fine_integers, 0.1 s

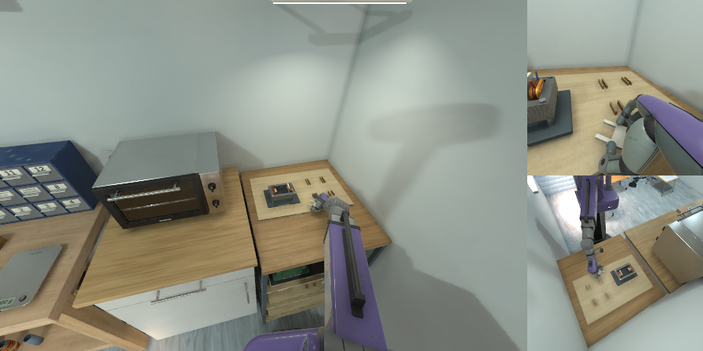R 673 -146 12, 29 41 -87, 81 -58 0, 12, tips 18 24 105, 18 69 105, 7 33 79, -8 29 72, -16 30 62. Base. Camera 40 163 787, 75 -6 -66, -8 -100 0
67250,-14631,1197,-25139,-12900,-6720,1203,1772,2393,10478,1788,6932,10468,678,3260,7921,-794,2933,7160,-1624,3046,6230,0,0,0

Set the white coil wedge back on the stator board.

67198,-14599,1433,-25134,-12888,-6712,59,1806,3067,10241,1877,6237,10237,678,3167,7519,-795,2833,6757,-1583,2981,5955,27,-3,0
